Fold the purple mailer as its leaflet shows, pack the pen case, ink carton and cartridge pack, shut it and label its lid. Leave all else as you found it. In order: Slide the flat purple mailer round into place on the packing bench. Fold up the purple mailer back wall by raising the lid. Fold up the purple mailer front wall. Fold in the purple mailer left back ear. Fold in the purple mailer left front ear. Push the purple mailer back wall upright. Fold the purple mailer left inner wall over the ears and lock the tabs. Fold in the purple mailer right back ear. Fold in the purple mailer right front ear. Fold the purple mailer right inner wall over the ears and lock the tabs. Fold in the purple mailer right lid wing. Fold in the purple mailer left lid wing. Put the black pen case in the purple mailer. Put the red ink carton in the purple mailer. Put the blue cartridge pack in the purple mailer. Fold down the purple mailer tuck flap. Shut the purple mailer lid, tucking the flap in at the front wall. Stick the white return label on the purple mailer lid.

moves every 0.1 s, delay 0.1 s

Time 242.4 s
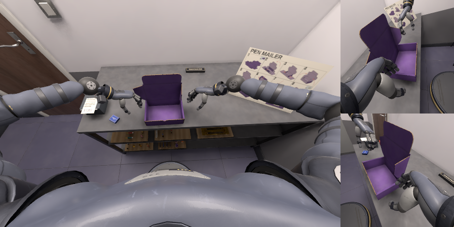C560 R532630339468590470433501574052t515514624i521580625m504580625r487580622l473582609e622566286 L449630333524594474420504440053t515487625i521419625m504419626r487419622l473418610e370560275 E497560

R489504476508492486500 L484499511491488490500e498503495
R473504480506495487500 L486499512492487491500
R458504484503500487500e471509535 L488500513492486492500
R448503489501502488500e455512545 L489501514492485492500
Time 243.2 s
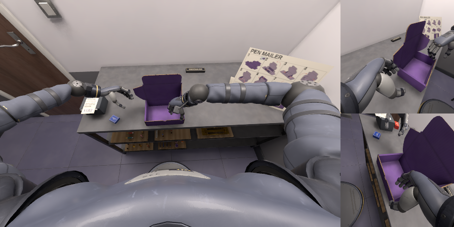C560 R505634325508597478431521569050t515515624i521580625m504580625r487580622l473582609e598570308 L439628344559575470451503413053t515487625i521419625m504419626r487419622l473418610e369564271 E497560

R475514522487501489500t500513498i500493499m500496499r500497500l499496500 L493500523494485492500e503513499
R482524525490501493500t500502500i500497500m500499500 L493499534495486491500e510523507
R488533527495500497500t500508499i500494500m500496500l500499500 L494500544497487490500e517529515
R495539523t500494501i500502500m500499500 L500500545498488490500e521529519
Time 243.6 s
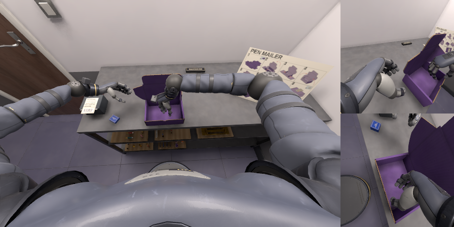C560 R494641333522590463437542565035t515525623i521573625m504576625r487576622l472578609e577572318 L436628355574564478472500404053t515487625i521419625m504419626r487419622l473418610e372570272 E497560

R500539517 L509500540498490491500e523527520
R501530509m500501500 L526499526499496495500e521519518
R501519504 L539499511500502499500
R500509501 L529499503
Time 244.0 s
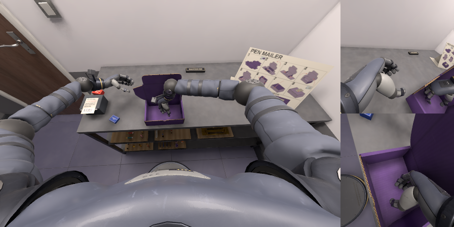C560 R493656340523589461437544564040t515520624i521575625m504575625r487576622l472578609e570579316 L441627372584553486484499401053t515487625i521419625m504419626r487419622l473418610e381581280 E497560

Rm500502501 L511500500500501500500
hold
Ri500503501m500504502
Rr500503500
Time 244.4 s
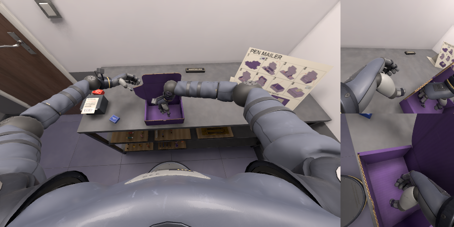C560 R492658341522590462437543565038t515519624i521573625m504572624r487574621l472578609e569580317 L448627373583553484482499402053t515487625i521419625m504419626r487419622l473418610e383582283 E497560

Ri500505501m500506502 L500500501
L503500493
Ri500505501m500507502 L508500480
Ri500506501r500503501 L511501470
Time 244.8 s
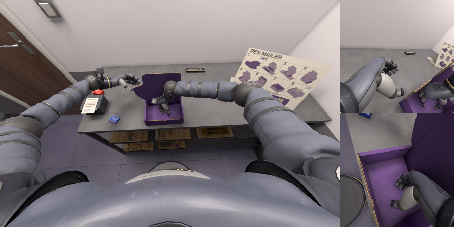C560 R492658341522590463437543565038t515519624i521573625m504572625r487575621l472578609e569580317 L449627372583553484482499402053t515487625i521419625m504419626r487419622l473418610e383582282 E497560

Rm500508502 L512500466
Ri500507501m500508502 L519501470t501499500i500502500m500502499r500501500l500501500
Rm500509502 L528501480t502502500e495495497
Ri500507501 L530501489t502501500i500501500m500501500r500504500l500504500
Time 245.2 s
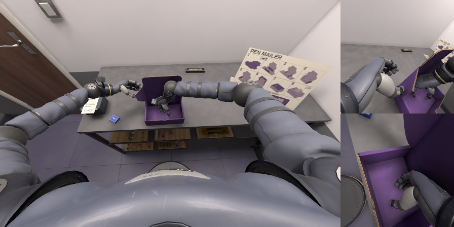C560 R492658341522590463437542565039t515519624i521573625m504573625r487576621l473578609e569580317 L454627359583553485482500402048t513482624i521420625m504420625r487420622l473418610e376581274 E497560

Ri500508501m500509502 L524500497t502494499i500504500m500502500
Rm500509502l500500499 L517500501t503485498i500507500m500504500r500505500l500505500
Rm500510502r501502500 L512501503t503476495i500512499m500507499r500504500
Ri500508501 L509501504500499500500t502481496i500510498m500507499r500505500l500504500
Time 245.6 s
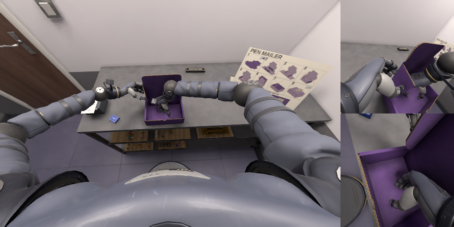C560 R492657341522590463437542565040t515519624i521574625m504574625r487576622l472578609e569580317 L464627355583553484481499402039t514477623i521424625m504423625r487424622l473422610e377579277 E497560

L507501504500497499500t501493498m500503499r500503500
Ri500509501m500510502r500501501l500500501 L506501503500496499500t501496499i500510498m500505499r500506500l500506500
Rm500511502 L505501503500495498500t501495499i500509499
Ri500510500 L505501504500494498500t501492498m500504500
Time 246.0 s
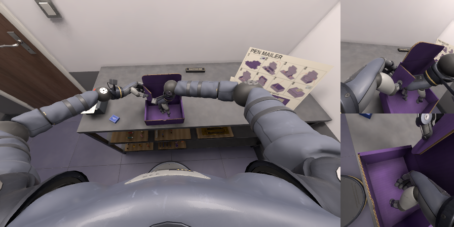C560 R492657341522590463437543565040t515519624i521574626m504574625r488577622l473578609e569580317 L467627357584552487485500401020t515466621i521432624m504429624r487429622l473427610e378579278 E497560

L505501504499494498500t502489497i500507499m500504500r500503500l500503500
R502506500r499500500 L504501503500495499500t502489497i500507499m500504500r500503500l500503500
L502501503500497500500t502490497i500508498m500504499r500503500l500504500
L501500503500498500500t501491498i500509498m500504500r500503500
